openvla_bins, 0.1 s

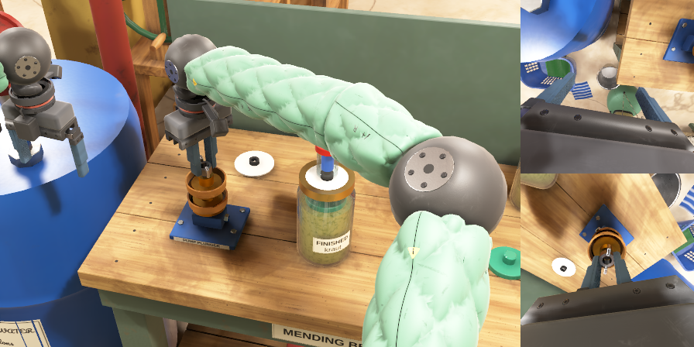R -102 -17 1149, 2 77 64, -74 45 -50, 23. L -362 -21 1123, 3 77 63, 93 21 -30, 110. Camera 1687, -3 -77 -64

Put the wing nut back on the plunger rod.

127 131 124 128 128 128 144 128 128 127 128 128 128 255
